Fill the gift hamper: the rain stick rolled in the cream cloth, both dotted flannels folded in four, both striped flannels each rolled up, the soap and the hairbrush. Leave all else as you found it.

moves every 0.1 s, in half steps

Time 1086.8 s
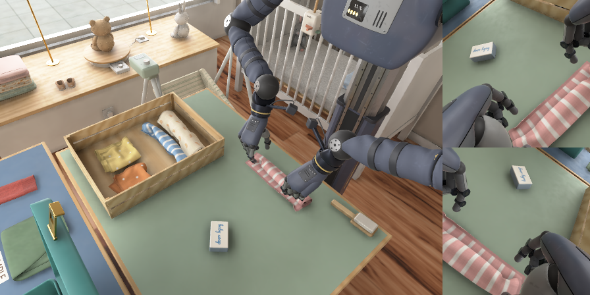C547 R535686417530595507434526430032t515514624i515579625m506544574r490540566l479539560e515623509 L559686384515595527588475539032t515486624i515421625m506457574r490460566l478461559e619597325

R515500509484492524500e520504524 L513500510482510521500
R517502509484492524500e522504526 L514502510482508521500
R516502511486492524500 L516502513482508521500
R517502509486492522500 L514502512483508519500
R517504509489492518500 L514502512485506518500
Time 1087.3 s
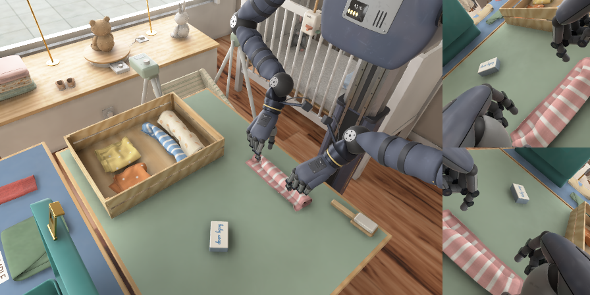C547 R539687419509599495437502423032t515514624i515579625m506544574r490540566l479539560e521624515 L562687386498599511594498534032t515486624i515421625m506457574r490460566l478461560e626603328

R513504506491494515500 L511502510488504514500
R509502506494496511500 L507502505492504509500
L504502503495502505500
R502500502498500502500
R500500500 L500502500500500500500
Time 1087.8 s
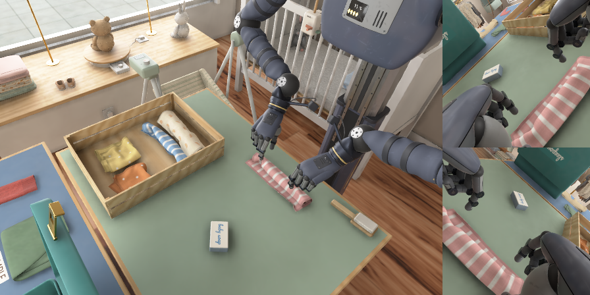C547 R541687420501599490439493421032t515514624i515579625m506544574r490540566l479539560e524625518 L564687388490599504595508531032t515486624i515421625m506457574r490460566l478461560e628607330

L500500500
Rt500496500i500504500 L500500500t500504500i500496500
R496504497502500498500t500488500i500512500 L498502500500500498500t500512500i500488500
R495508495503498496500i500512500 L496506497503498496500i500488500
R493510495505498495500 L495510495505498495500
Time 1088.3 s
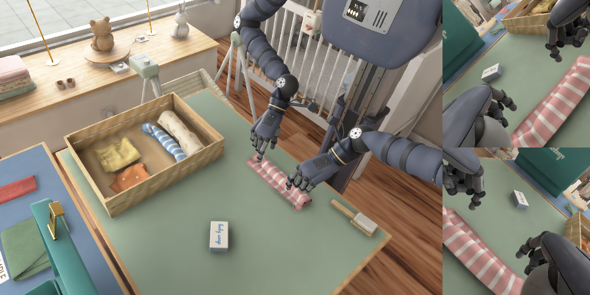C547 R540688419502600490439494421043t515507624i515587625m506544574r490540566l479539560e523625517 L563687388492600504595507532044t515493624i515413626m506457574r490460566l478461559e628606330

R491514494505496493500 L495514495505496495500
R491516492505496493500 L493516495505496495500
R491518494505496493500 L494518497505496495500
R495516495505498495500 L494516497503498496500e486500502
R496516497 L498516498
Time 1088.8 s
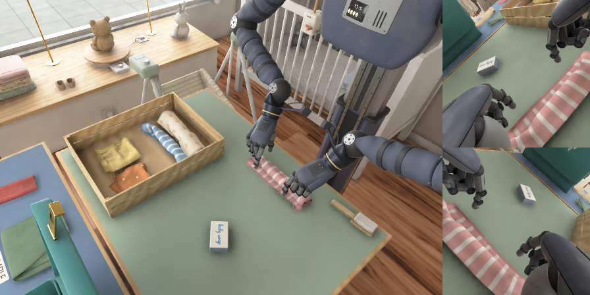C547 R538692418508600496442501419050t515502624i515592625m506544574r490540566l479539560e520624514 L562692386496600509594500535051t515498624i515408625m506457574r490460566l478461560e626607330

R498516498 L498516500
R500516500 L500516500
R500516500 L500514500
R500516500 L498514500
R498514500 L498516500
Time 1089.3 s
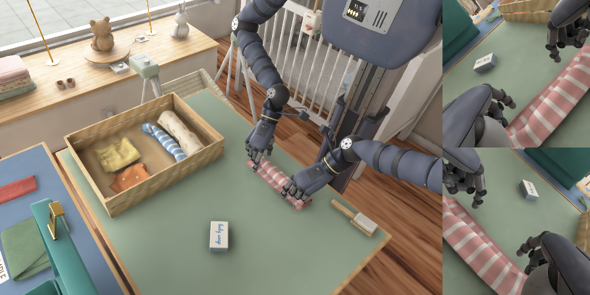C547 R538696418509600496442502419050t515502624i515592625m506544574r490540566l479539560e521626513 L562696386497600509594500535051t515498624i515408625m506457574r490460566l478461559e625608331

R498514500 L498514500
R498514500 L500512500
R500510500 L500510500
R500506500 L500508500
R500506500 L500506500
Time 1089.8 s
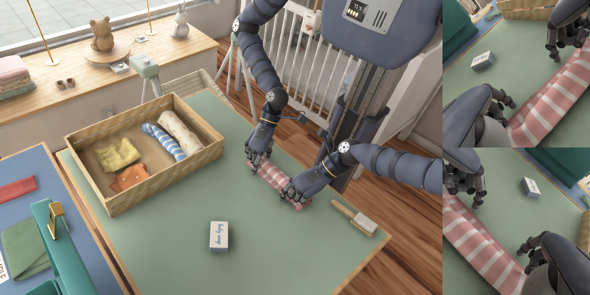C547 R538699418509600496442502419050t515502624i515592625m506544574r490540566l479539560e522626513 L561699386496600509594500535051t515498624i515408625m506457574r490460566l478461559e625610333

hold
hold
hold
Rt500507500i500494500 Lt500494500i500505500
hold
Rt500507500i500495500 Lt500495500i500505500
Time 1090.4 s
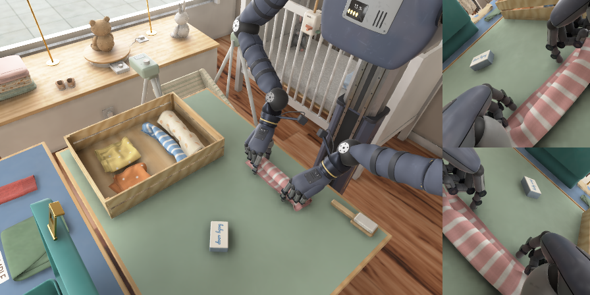C547 R538700418509600496442502419042t515508624i515587625m506544574r490540566l479539560e522626513 L561700386496600509594500535044t515493624i515413625m506457574r490460566l478461560e625610333

Rt500506500i500495500 Lt500495500i500505500
Rt500505500i500495500 Lt500495500i500505500
Ri500495500 Li500505500
Rt500504500i500495500 Lt500496500i500505500
Ri500495500 Li500505500
